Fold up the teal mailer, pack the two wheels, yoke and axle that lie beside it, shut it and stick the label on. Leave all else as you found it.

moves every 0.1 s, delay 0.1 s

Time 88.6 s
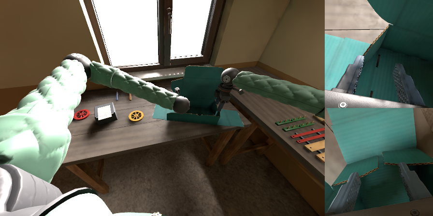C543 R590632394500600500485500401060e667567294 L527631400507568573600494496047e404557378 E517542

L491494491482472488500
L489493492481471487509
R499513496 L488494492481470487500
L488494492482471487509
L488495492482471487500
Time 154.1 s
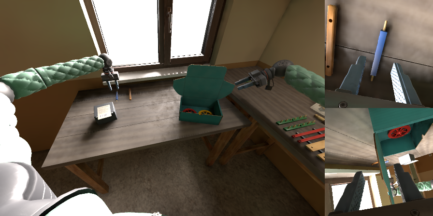C543 R615601409419557512483496401046e676577276 L408630444500600500403500476041e341565336 E517542

L498530507
L498537507
L498536505
L500526502
L500520500
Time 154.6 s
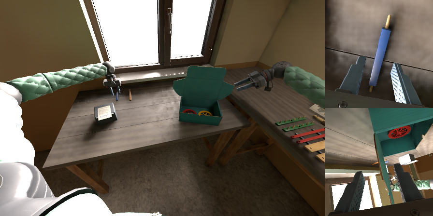C543 R615603409419558511483496401046e676578276 L407647448500600500403500476041e344570339 E517542

L501509499
L501502498
hold
L500498499500500500467
hold
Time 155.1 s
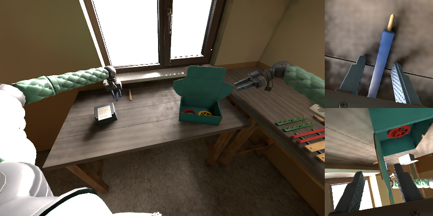C543 R615603409419557512483496401046e676578276 L407652448500600500403500476041e345572339 E517542

hold
hold
hold
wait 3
L501480499
L501462499
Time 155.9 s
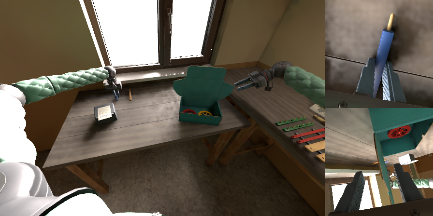C543 R615603409419558511483496401046e676578276 L407651448500600500403500476013e344571339 E517542

L500445499e502485505
L502439497e502482505
L512444492500504500500
L525457485500509501500
L539476477500515501500
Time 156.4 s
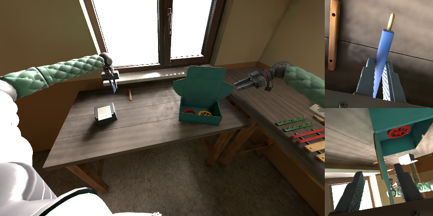C543 R615603409419557512483496401046e676578276 L410626446500600500402500480013e342563338 E517542

L551489470500520500500
L555499466500522500500
L556499466500522500500e514502515
L558498466499522499500
L556497466499522499500
